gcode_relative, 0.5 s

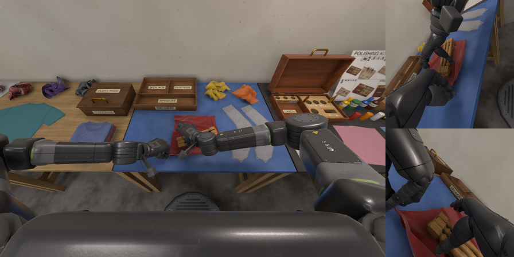R 416 51 44, 24 20 -95, 77 55 31, 96, tips 15 -12 123, 21 106 124, 4 106 126, -13 107 121, -27 101 104. L 308 134 51, 0 0 -100, -73 68 0, 0, tips 13 -47 123, 23 -48 125, 4 -51 125, -12 -47 122, -27 -48 110. Base. Head 0 54. Camera 66 1 624, 58 0 -82, 0 -100 0

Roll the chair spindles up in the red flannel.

T1 G91 G1 X2.7 Y-0.2 Z-5.1
T2 G91 G1 X-0.2 Y-0.3 Z0.2
